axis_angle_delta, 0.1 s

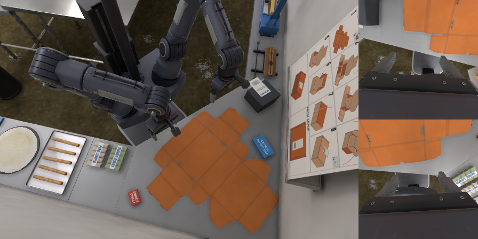R 378 -110 185, 3 0 -100, 1 -100 0, 93. L 400 196 155, 3 0 -100, 1 -100 0, 103. Base. Camera 649 -256 948, -32 26 -91, 66 75 -2

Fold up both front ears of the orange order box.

right position: 1.8 -3.7 -4.6; rotation: 0.11 -0.98 0.17 2.9; gripper: 5.3
left position: 0.6 -1.4 -5.0; rotation: -0.02 -0.97 0.26 3.9; gripper: 6.3
base: 0.0 0.0 0.0
